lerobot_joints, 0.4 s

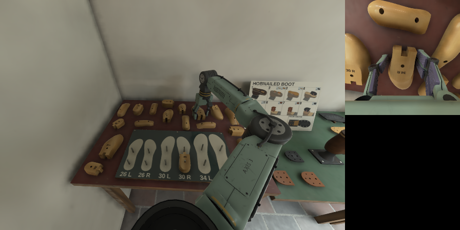R joints 52 97 -88 74 97 -94 8, 820 -154 861, 0 0 -100, -25 97 0, 69. Torso joints 614. Base. Camera 240 3 1352, 76 3 -65, 4 -100 0
{"j1.pos": 51.6, "j2.pos": 97.5, "j3.pos": -88.4, "j4.pos": 73.6, "j5.pos": 96.8, "j6.pos": -93.8, "j7.pos": 7.6, "grip.pos": 58, "t1.pos": 613.9, "forward.pos": 0.0, "left.pos": 0.0, "turn_left.pos": 0.0}

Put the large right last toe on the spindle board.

{"j1.pos": 51.6, "j2.pos": 97.5, "j3.pos": -88.4, "j4.pos": 73.6, "j5.pos": 96.8, "j6.pos": -93.8, "j7.pos": 7.6, "grip.pos": 20, "t1.pos": 613.9, "forward.pos": -0.1, "left.pos": -0.1, "turn_left.pos": 0.0}
